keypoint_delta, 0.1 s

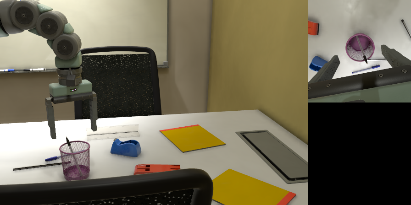R -237 386 935, 0 100 0, -88 0 -48, 110. Base. Camera 535, 0 31 95, 100 0 0

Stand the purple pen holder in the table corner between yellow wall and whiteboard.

R499533499500501500500501500
